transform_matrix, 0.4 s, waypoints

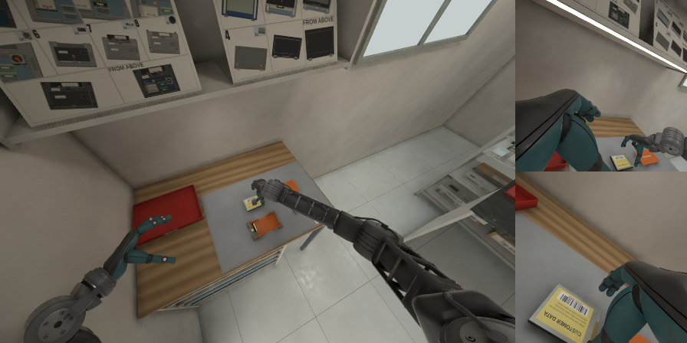R 614 -215 63, 0 0 -100, 100 -1 0, 86, tips 15 -4 125, 24 97 126, 6 97 125, -10 40 66. L 457 136 340, 0 -84 -54, -99 8 -12, 96, tips 15 12 123, 21 -106 124, 4 -106 125, -13 -107 122. Base. Camera 227 -31 833, 55 -25 -80, -42 -91 0
right matrix: 0.011 1.000 -0.001 0.614 1.000 -0.011 0.000 -0.215 0.000 -0.001 -1.000 0.063; gripper: 0.086; thumb: 0.015 -0.004 0.125; index: 0.024 0.097 0.126; middle: 0.006 0.097 0.125; ring: -0.010 0.040 0.066
left matrix: -0.146 -0.989 0.004 0.457 -0.537 0.076 -0.840 0.136 0.831 -0.125 -0.542 0.340; gripper: 0.096; thumb: 0.015 0.012 0.123; index: 0.021 -0.106 0.124; middle: 0.004 -0.106 0.125; ring: -0.013 -0.107 0.122
base: 0.000 0.000 0.000

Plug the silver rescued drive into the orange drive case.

right matrix: 0.015 1.000 0.001 0.612 1.000 -0.015 0.002 -0.188 0.002 0.001 -1.000 0.045
left matrix: -0.147 -0.989 0.004 0.458 -0.537 0.076 -0.840 0.136 0.831 -0.125 -0.542 0.340
base: -0.001 0.000 0.000
